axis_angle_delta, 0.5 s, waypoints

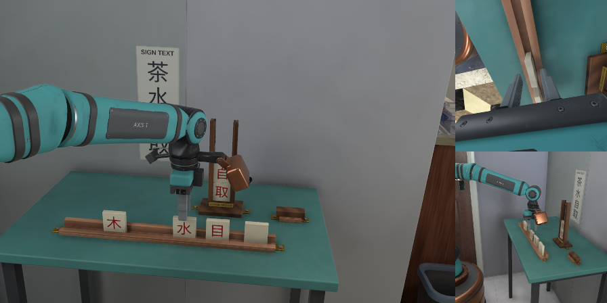R 603 -294 83, 0 0 -100, 100 -6 0, 33. Camera -356 -408 612, 93 1 -36, 3 -100 4

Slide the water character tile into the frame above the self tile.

position: 0.0 -0.1 -2.1; rotation: 0.93 -0.36 -0.01 0.5
